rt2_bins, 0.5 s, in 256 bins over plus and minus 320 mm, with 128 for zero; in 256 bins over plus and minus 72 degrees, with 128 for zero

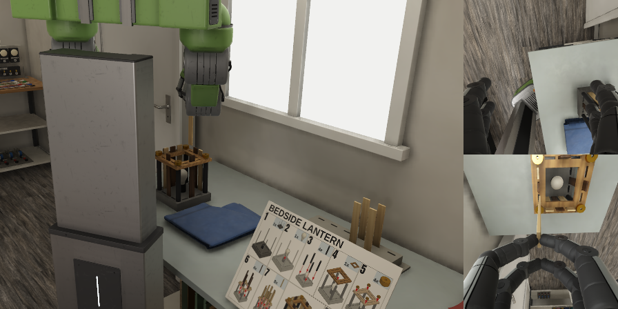R 634 79 405, 12 21 -97, -85 53 1, 0, tips 18 -9 144, 18 6 144, -18 5 143, -18 -5 143. L 470 424 340, 0 -1 -100, 75 -66 0, 126, tips 18 74 147, 18 -74 147, -18 -74 147, -18 74 147. Base. Camera -1037 -604 826, 90 26 -34, 29 -95 4

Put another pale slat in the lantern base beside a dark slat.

0 128 129 124 128 128 128 255 128 128 128 128 128 128 128 128 128 128 128 128 128 128 128 128 128 128 0 128 128 128 128 128 128 128 128 128 128 128 128 128 128 128
